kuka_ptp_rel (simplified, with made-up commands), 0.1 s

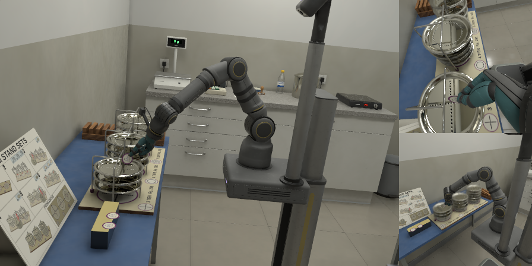R joints -10 26 20 102 133 -47 16, 539 147 989, 75 22 -62, -32 -70 -64, 0, tips 13 33 105, 16 40 105, 5 38 53. Torso joints 584. Base. Camera 351 1530 1511, -4 -96 -29, -99 1 10

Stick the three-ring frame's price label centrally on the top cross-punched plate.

PTP_REL {A1 -0.46, A2 2.85, A3 -0.35, A4 -3.26, A5 -0.51, A6 -0.61, A7 -0.13}
GRIP(0.5)
SET_thumb({thumb_x -0.1, thumb_y 0.9, thumb_z -0.1})
SET_index({index_x -0.5, index_y 1.1, index_z 0.5})
